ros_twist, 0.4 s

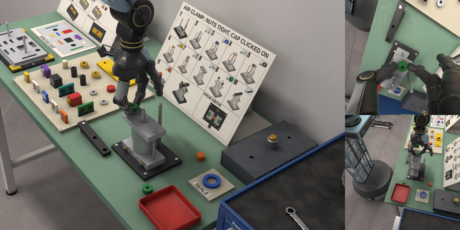R 624 -140 157, 0 0 -100, 91 41 0, 21, tips 0 -23 175, 30 94 176, 0 21 177, -30 95 176. Base. Camera -7 -1116 981, 50 63 -60, 80 -60 4

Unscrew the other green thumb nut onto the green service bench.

twist: {linear: {x: 0.001, y: 0.000, z: 0.009}, angular: {x: 0.00, y: -0.01, z: 1.43}}
gripper: {position: 0.006}
thumb: {thumb_x: 0.000, thumb_y: 0.000, thumb_z: 0.000}
index: {index_x: 0.000, index_y: 0.000, index_z: 0.000}
middle: {middle_x: 0.000, middle_y: 0.000, middle_z: 0.000}
ring: {ring_x: 0.000, ring_y: 0.000, ring_z: 0.000}
cmd_vel: {linear: {x: 0.000, y: 0.000}, angular: {z: 0.000}}
